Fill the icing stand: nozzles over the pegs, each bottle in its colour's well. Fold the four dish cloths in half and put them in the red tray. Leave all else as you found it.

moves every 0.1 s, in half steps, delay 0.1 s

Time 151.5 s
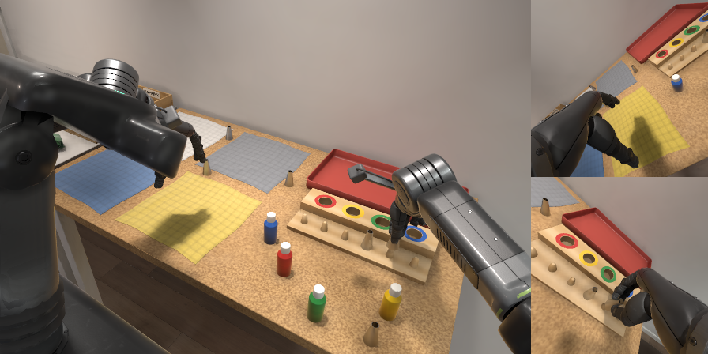C534 R567630384500600500545499589008t515534624i524556625m506558625r490543556l478541551e573591285 L457607404500600500446500416096t515512623i523394624m506394625r490460566l479461559e372588398

R502512502
R500518502
R500520500
R500520498
R500518498
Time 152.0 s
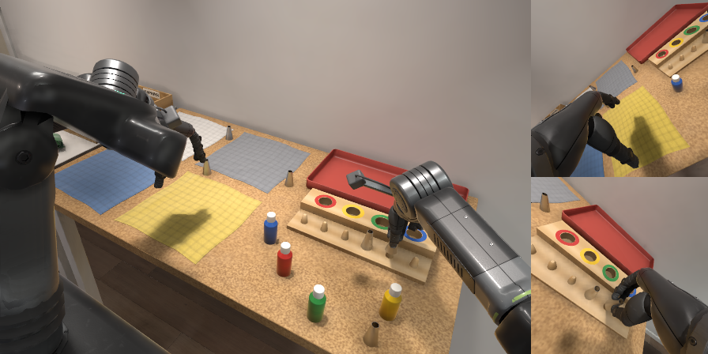C534 R567634385500600500545499589008t515534624i524556625m506558625r490543556l478541551e573592285 L457607404500600500446500416096t515512623i523394624m506394625r490460566l479461559e372588398

R498514498
R498510498
hold
hold
hold
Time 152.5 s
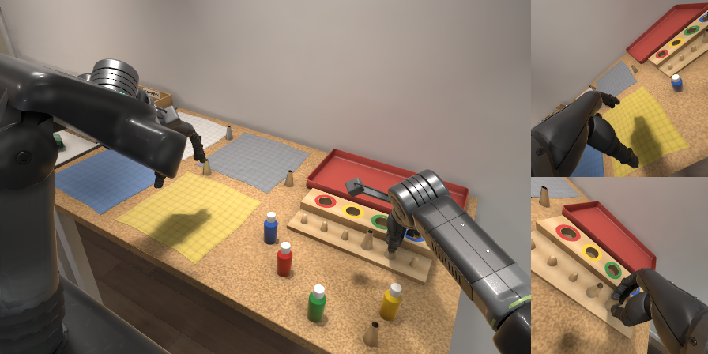C534 R567637385500600500545499589008t515534624i524556625m506558625r490543556l478541551e573594285 L457607404500600500446500416096t515512623i523394624m506394625r490460566l479461559e372588398

Rt500505499i499498500m500497499
Rt501500500i500499500m500499500
Rt500499500i500501500m500501500
Rt500498500i500502500m500502500
Rt500498500i500503500m500503500
Rt500498500i500503500m500503500
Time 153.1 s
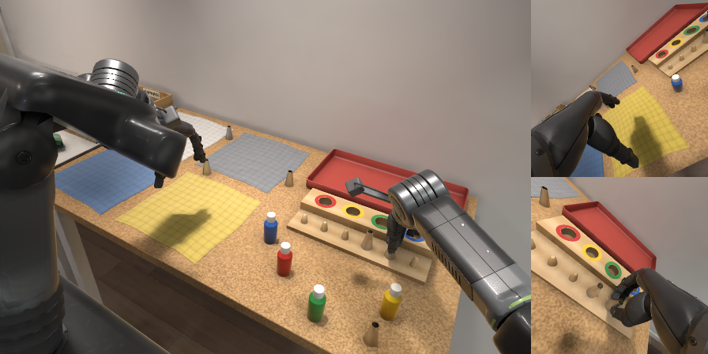C534 R567637385500600501545499589011t515532624i524557625m506560625r490543556l478541551e573594285 L457607404500600500446500416096t515512623i523394624m506394625r490460566l479461559e372588398

Rt500494500i500509500m500507500r500498503l500500502
Rm500507500r500497504l500499503
Ri500506500r500497504l501498506
Ri500503500r500499505
Rr500500504l500500503
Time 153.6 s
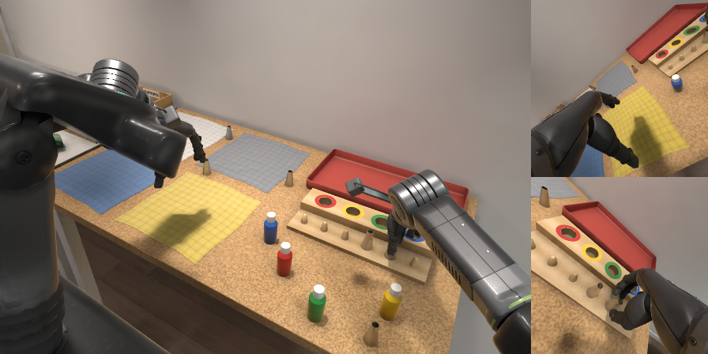C534 R567637385500600501545499589026t515526624i524567625m506568625r490540560l478540554e573594285 L457607404500600500446500416096t515512623i523394624m506394625r490460566l479461559e372588398

Rr500501503l500500502
Rr500500502l500500502
Rr500500502
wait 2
R498488498
R498474498
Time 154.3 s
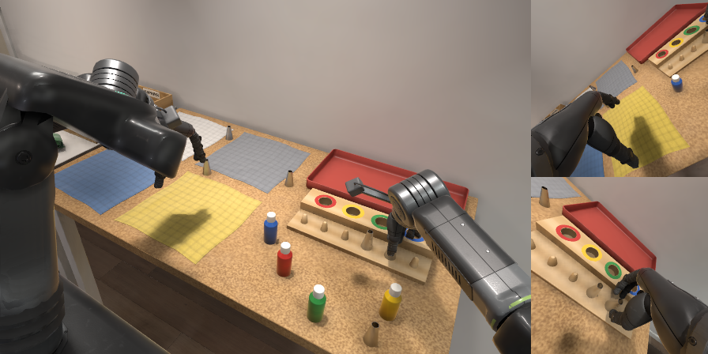C534 R567637385500600501545499589028t515525624i524568625m506568625r490540566l478540559e573594285 L457607404500600500446500416096t515512623i523394624m506394625r490460566l479461559e372588398

R500460498
R498452498500498500500
R495444491500492500500
R491442480500486500500e500474486
R483448459500480500500
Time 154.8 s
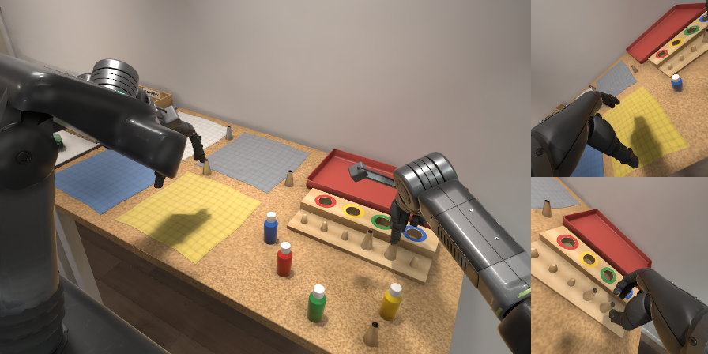C534 R566628384500600501543499590028t515525624i524568625m506568625r490540566l478540559e573591285 L457607404500600500446500416096t515512623i523394624m506394625r490460566l479461559e372588398

R472460439500476500500
R465478419500474500500
R462488411500472502500
R458494408498472502500
R457496406498472500500
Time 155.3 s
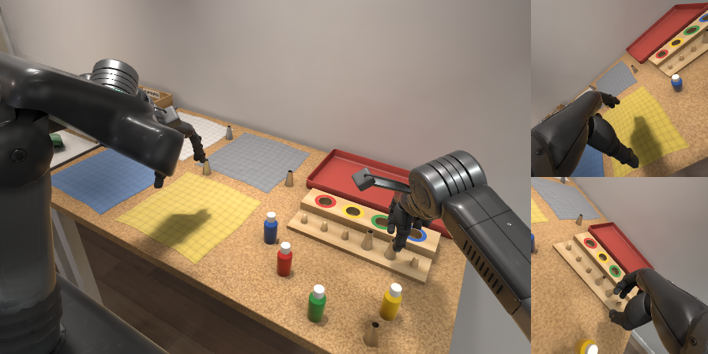C534 R560619368500600501523499597028t515525624i524568625m506568625r490540566l478540559e575589270 L457607404500600500446500416096t515512623i523394624m506394625r490460566l479461559e371588397

R457496406498474500500
R457496408500478502500e497506420
R460506412500486502500e493504422 Le500500500
R464520421498492502500
R476538447
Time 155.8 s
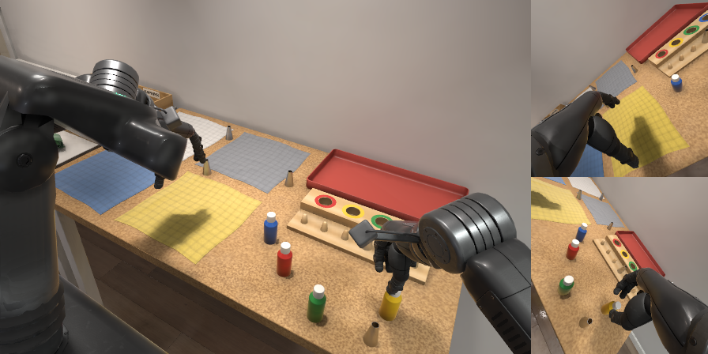C534 R549620345500600501503499600028t515525624i524568625m506568625r490540566l478540559e575592249 L457608404500600499446499416096t515512623i523394624m506394625r490460566l479461559e372589398

R486562473
R497566493
R498560500
R498548498
R498538498
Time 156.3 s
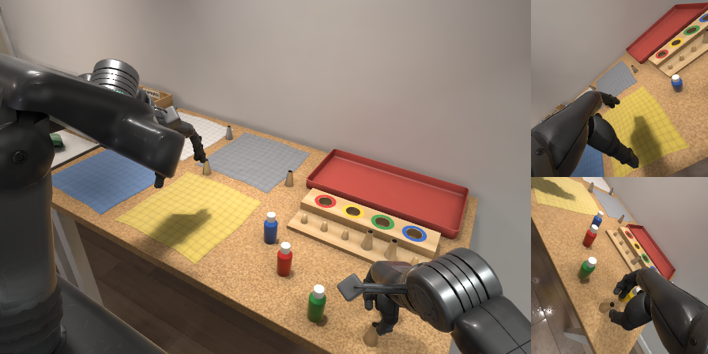C534 R546633338500600500502500600028t515525624i524568625m506568625r490540566l478540559e574596241 L457607404500600500446500416096t515512623i523394624m506394625r490460566l479461559e371588397

R498528498
R498520500 L498498500
hold
R498502500
hold
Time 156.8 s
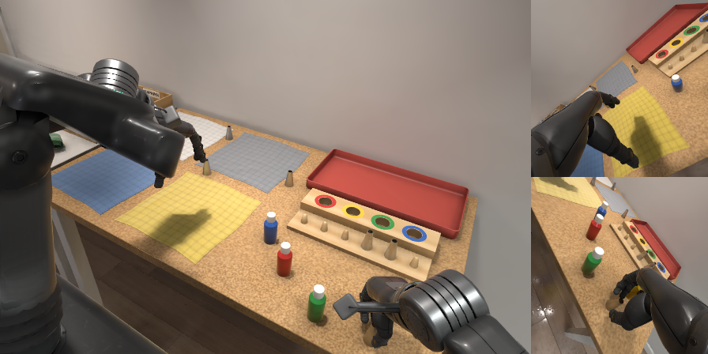C534 R546641338500600500502500600028t515525624i524568625m506568625r490540566l478540559e574598240 L457607404500600500446500416096t515512623i523394624m506394625r490460566l479461559e371588397

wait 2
Rt500505500i500496500m500495500
hold
Rt500505500i500496500m500495500
Rt500504500i500496500m500495500
Rt500504500i500496500m500495500
